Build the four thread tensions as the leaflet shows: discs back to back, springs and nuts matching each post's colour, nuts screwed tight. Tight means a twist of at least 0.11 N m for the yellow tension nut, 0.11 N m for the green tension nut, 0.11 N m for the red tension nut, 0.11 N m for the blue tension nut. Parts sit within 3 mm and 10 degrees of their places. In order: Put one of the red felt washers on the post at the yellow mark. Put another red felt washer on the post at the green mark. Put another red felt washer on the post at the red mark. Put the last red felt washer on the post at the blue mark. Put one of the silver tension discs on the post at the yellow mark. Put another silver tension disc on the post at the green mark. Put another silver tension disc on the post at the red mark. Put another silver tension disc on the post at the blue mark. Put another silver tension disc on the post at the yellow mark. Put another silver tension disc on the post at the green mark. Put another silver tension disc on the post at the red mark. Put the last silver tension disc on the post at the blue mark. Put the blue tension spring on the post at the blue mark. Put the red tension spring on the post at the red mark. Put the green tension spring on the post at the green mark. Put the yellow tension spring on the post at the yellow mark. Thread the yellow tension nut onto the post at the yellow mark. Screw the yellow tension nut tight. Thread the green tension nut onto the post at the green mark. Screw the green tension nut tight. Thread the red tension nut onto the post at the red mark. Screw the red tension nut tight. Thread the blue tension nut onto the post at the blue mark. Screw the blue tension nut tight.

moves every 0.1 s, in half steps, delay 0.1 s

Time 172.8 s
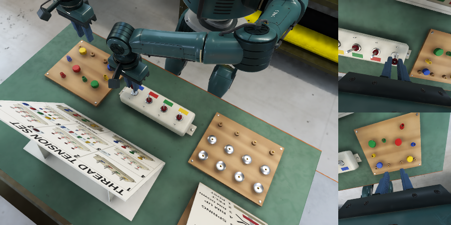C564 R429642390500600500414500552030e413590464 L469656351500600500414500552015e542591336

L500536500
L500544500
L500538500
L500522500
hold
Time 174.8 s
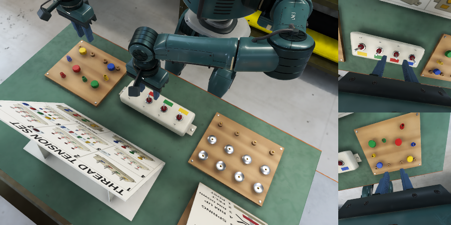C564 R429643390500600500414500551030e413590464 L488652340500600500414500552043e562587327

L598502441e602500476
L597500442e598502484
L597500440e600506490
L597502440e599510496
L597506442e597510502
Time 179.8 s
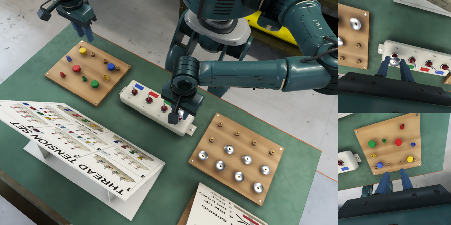C564 R429642390500600500414500552030e413590464 L507658328500600500414500552029e581591323

L500530500
L500536500
L500530500
L500520500
hold
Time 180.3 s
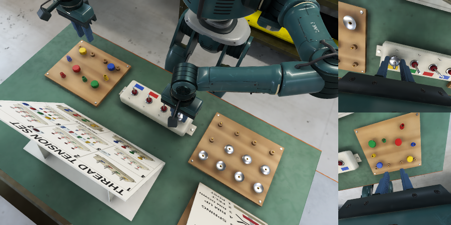C564 R429642390500600500414500552030e413590464 L507665328500600500414500552029e580594322

hold
L500502500500500500513
hold
hold
hold
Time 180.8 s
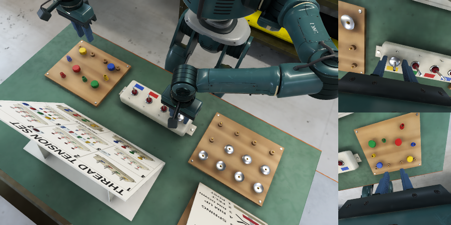C564 R429643390500600500414500552030e413590464 L507665328500600500414500552042e580594322

L500486500
L500464500
L510446493
L528440481e536472505
L553452468e556478505
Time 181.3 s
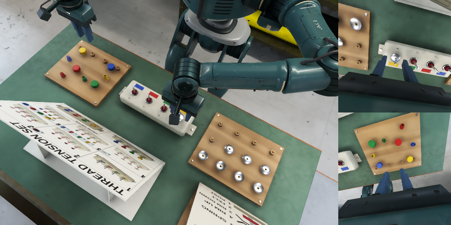C564 R429643390500600500414500552030e413590464 L509655326500600500414500552042e584590323

L573476458e576492505
L586498451e585508506
L588504447e586512511
L588508447e581514514
L588514447
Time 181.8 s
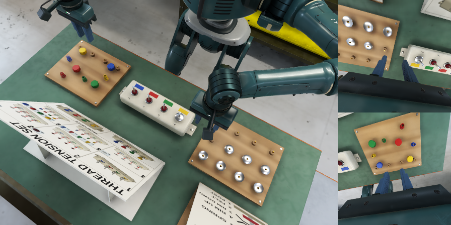C564 R429643390500600500414500551030e413590464 L531653314500600500414500552042e605591325

L581528452
L573544458
L554550469
L531548482
L512536493
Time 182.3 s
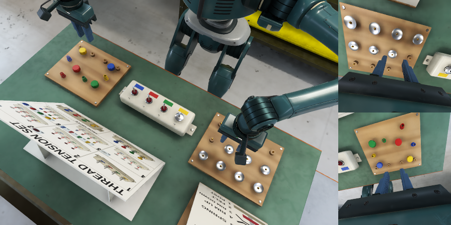C564 R429642390500600500414500552030e413590464 L546662304500600500414500552042e617597328

hold
hold
hold
hold
L499514498
L499528498
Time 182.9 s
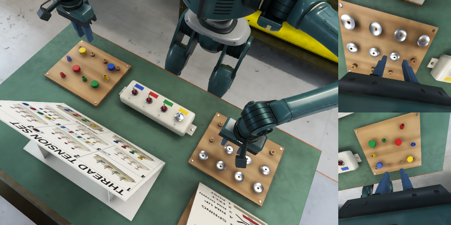C564 R429642390500600500414500552030e413590464 L547666304500600500414500552042e617599328

L502534499
L500526500
L500516500
hold
hold
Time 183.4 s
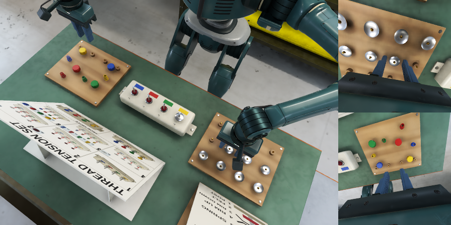C564 R429642390500600500414500552030e413590464 L547672303500600500414500552042e617601327

L500498500500500500479
hold
hold
hold
hold
